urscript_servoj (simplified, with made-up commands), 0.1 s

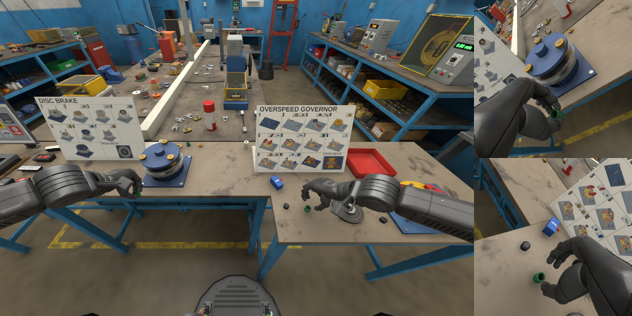R joints 62 81 -84 128 55 -42 29, 362 -272 61, 0 0 -100, 87 49 0, 32, tips 15 24 124, 24 71 125, 6 70 125, -10 40 66, -22 39 60. L joints 110 89 -123 133 49 -58 60, 368 346 116, 1 0 -100, -100 -6 -1, 12, tips 15 -34 124, 24 -60 125, 6 -61 125, -10 -43 56, -22 -42 51. Torso joints 386. Base. Head 0 45. Camera 71 0 581, 71 0 -71, 0 -100 0
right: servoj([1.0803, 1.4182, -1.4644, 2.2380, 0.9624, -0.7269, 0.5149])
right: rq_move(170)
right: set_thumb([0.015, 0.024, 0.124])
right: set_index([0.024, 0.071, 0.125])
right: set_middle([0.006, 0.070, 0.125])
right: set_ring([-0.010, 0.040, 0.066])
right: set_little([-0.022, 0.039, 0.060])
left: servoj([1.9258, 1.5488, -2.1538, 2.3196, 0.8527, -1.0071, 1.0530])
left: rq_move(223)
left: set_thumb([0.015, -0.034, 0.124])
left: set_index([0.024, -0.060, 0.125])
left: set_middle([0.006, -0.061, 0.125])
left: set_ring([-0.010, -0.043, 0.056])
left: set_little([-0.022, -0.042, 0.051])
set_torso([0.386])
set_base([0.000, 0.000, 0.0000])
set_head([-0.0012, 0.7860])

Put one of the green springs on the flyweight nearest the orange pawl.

right: servoj([1.0651, 1.4115, -1.4727, 2.2262, 0.9466, -0.7076, 0.5105])
right: rq_move(171)
right: set_thumb([0.015, 0.023, 0.124])
right: set_middle([0.006, 0.071, 0.125])
right: set_little([-0.021, 0.039, 0.059])
left: rq_move(254)
left: set_thumb([0.016, -0.047, 0.120])
left: set_index([0.022, -0.054, 0.123])
left: set_middle([0.007, -0.055, 0.122])
left: set_ring([-0.011, -0.042, 0.056])
left: set_little([-0.022, -0.041, 0.051])
